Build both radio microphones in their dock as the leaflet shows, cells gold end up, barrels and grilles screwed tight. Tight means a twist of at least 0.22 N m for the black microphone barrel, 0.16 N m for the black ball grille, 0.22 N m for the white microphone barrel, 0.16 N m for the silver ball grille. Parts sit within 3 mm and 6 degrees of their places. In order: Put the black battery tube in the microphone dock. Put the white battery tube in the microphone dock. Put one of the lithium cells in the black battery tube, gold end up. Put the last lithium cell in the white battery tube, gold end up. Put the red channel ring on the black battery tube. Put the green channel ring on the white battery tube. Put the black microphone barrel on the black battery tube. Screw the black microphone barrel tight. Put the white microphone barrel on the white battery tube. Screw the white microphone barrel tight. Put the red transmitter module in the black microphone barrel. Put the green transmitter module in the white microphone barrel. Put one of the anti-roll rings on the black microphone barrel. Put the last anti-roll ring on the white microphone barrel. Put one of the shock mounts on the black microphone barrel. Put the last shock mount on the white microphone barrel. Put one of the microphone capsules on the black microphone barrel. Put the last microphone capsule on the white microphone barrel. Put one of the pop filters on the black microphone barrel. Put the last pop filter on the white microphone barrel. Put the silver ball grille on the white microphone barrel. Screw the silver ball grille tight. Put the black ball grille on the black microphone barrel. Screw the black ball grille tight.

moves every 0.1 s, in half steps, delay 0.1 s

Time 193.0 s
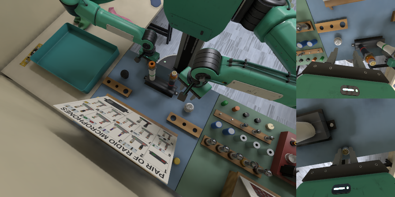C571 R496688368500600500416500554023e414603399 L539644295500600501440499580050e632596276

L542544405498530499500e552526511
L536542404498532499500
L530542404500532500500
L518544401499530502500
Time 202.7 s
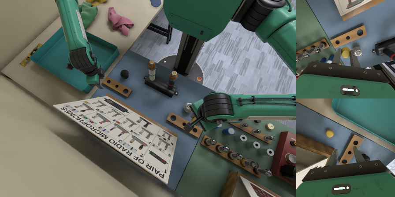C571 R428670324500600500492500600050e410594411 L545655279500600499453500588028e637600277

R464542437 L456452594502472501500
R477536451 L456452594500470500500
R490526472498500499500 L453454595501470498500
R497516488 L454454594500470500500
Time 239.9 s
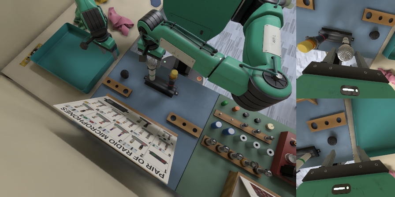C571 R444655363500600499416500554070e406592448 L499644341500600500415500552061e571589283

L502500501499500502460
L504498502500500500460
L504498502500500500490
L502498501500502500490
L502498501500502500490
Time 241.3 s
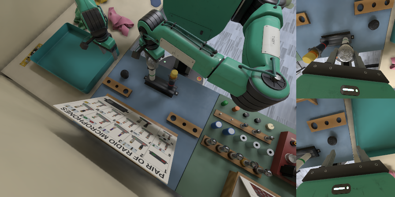C571 R444655362500600499416500554070e406592448 L499644342500600500463500593050e571591282

L504498502498612499500e496514500
L502498501499612497500
L503498499499612497500
L503498499500612500500
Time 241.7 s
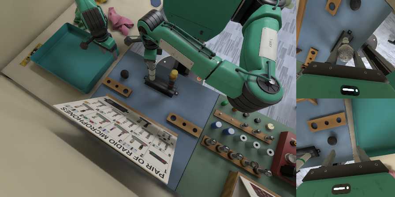C571 R444655363500600499416500554070e406592448 L499644342500600500545500590050e570595282

L504498500500612500500e501512498
L504498502498612499500
L502498501498612499500
L502498501500612500500
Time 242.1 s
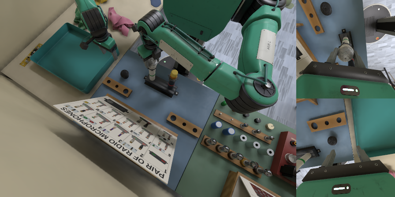C571 R444655363500600499416500554070e406592448 L499644341500600499596500527050e570598282

L502498501500612500500e501512498
L504498502500612500500
L504498502500612500500
L504498502500612500500
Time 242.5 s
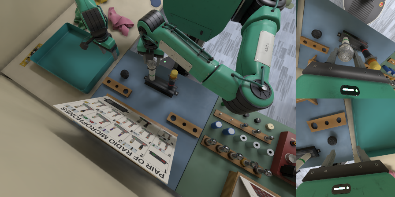C571 R444655363500600499416500554070e406592448 L499644342500600500590500456050e570600282

L502498501500612500500e500504500
L502498501500612500500
L504498502498612499500
L504498502498608499500
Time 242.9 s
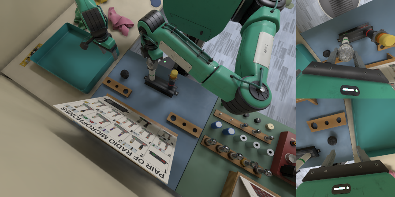C571 R444655363500600499416500554070e406592448 L499644342500600500527500404050e569602282

L502498501500582500500
L502498501500552500500
L504498502500526500500
L504498502
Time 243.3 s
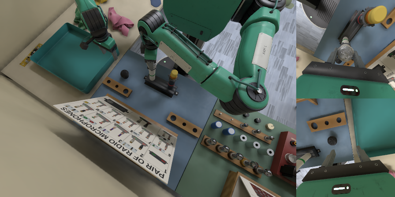C571 R444655362500600499416500554070e406592448 L499644341500600499486499401050e569603282

hold
hold
L504498502500528500500
L504498502500548500500
L502498501500538500504
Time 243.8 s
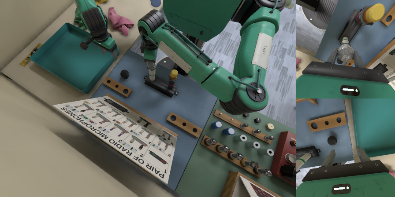C571 R444655363500600499416500554070e406592448 L499644341500600499473499404051e569604282

hold
hold
hold
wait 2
R507502499 L504498502500500500516
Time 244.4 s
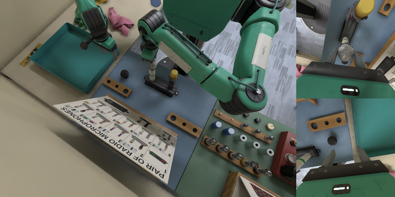C571 R444655363500600499416500554070e406592448 L499644341500600500463499407051e569604282

R511506494
R517512490
R521518487
R524522484502500501500
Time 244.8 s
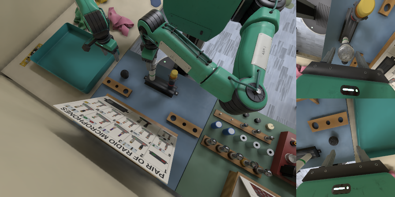C571 R446658360500600499416500554070e406593444 L499644342500600500463499407067e569604282

R525524482 L502496501
R527526481 L502482501
R527526481 L504466502
R525526482 L507450499500498500500e502468501
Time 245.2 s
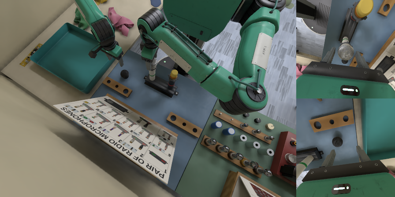C571 R452664356500600500416500554070e406594436 L499641342500600500463500407067e569602282

R527526483 L514442493500492500500e517444496
R524528484 L536458476500482500500e550440484
R524528484 L558480459500472500500e573464476
R521522487 L571492450500464500500
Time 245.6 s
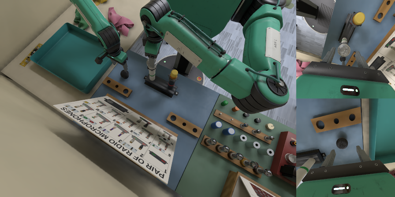C571 R456670353500600500416500554070e406596428 L506632337500600499475499403067e578592280

R512516492 L574498449500462500500
R508512497 L574502449500462500500
R504508500 L575504451500464500500
L576506449500464500500
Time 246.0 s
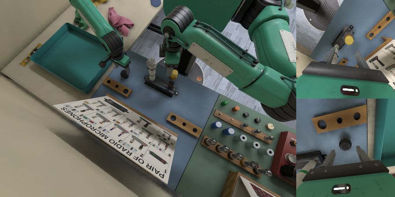C571 R458673352500600500416500554070e406597426 L521633325500600500503500400067e598593275

R502500501 L574506449500464500500e601504493
L574504449500462500500
L574504449500462500500
L574506449500464500500
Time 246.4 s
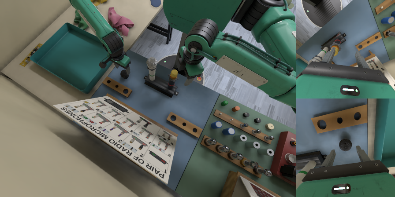C571 R458673352500600500416500554070e406598426 L537634314499600500530500405067e620595274

L574506449500464500500
L573506450500462500500
L573504450501462498500
L571504450501464498500e586506528
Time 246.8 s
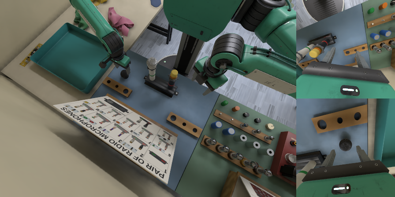C571 R458673351500600500416500554070e406598426 L553636303499600500556500417067e641598278

L571506450498464499500e586506532
L573510450498464499500e580508536
L570512452500464500500
L558512459500470500500
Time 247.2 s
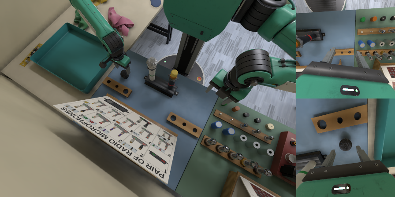C571 R458673351500600500416500554070e406598426 L568638292499600500576500435067e660600286

L543512470498476499500
L527512483498484499500
L515508491500492500500
L505504498500496500500
